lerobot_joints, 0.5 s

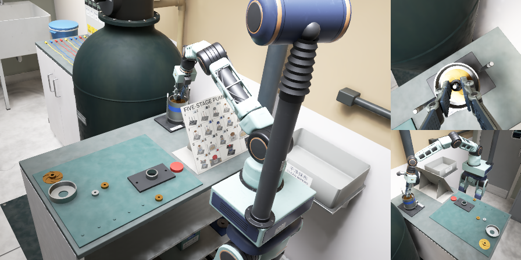R joints 2 59 -30 60 35 47 -17, 747 -210 160, 34 -10 -94, -29 -96 0, 23. Torso joints 447. Base. Camera -459 779 974, 61 -57 -55, -64 -76 8
{"j1.pos": 1.8, "j2.pos": 59.4, "j3.pos": -30.4, "j4.pos": 60.0, "j5.pos": 34.8, "j6.pos": 47.1, "j7.pos": -17.0, "grip.pos": 17, "t1.pos": 446.7, "forward.pos": 0.0, "left.pos": 0.0, "turn_left.pos": 0.0}

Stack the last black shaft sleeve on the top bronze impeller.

{"j1.pos": 1.8, "j2.pos": 59.3, "j3.pos": -30.2, "j4.pos": 60.5, "j5.pos": 34.9, "j6.pos": 46.6, "j7.pos": -17.2, "grip.pos": 26, "t1.pos": 446.7, "forward.pos": 0.0, "left.pos": -0.2, "turn_left.pos": 0.0}
